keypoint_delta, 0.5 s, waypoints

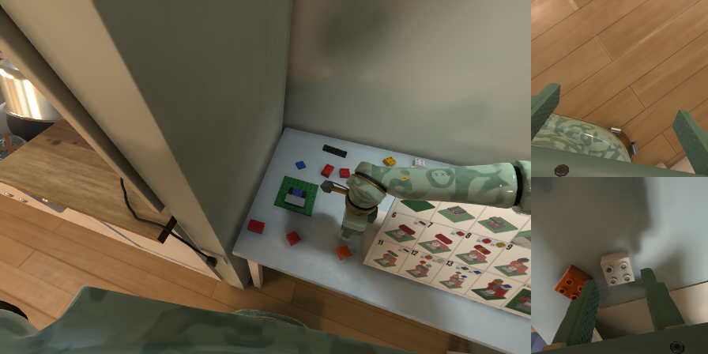R 235 561 236, 9 100 -4, 39 0 92, 42. L -331 848 -146, -33 93 -15, -40 0 92, 110. Base. Camera 1361, 0 81 59, 100 0 0

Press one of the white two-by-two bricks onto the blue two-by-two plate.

R503521498501499498498500499 L500500500 B500500500
